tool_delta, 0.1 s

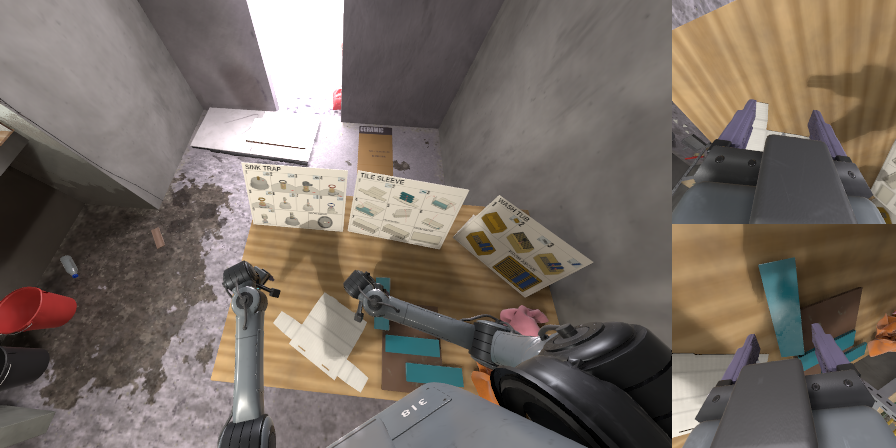R 148 910 109, 40 92 -6, 91 -40 -9, 76. L -261 850 130, 0 100 0, 55 0 84, 76. Base. Camera 1010, 0 91 41, 100 0 0

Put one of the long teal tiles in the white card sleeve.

R500495512500500500500 L500500513500500500500 B500500500
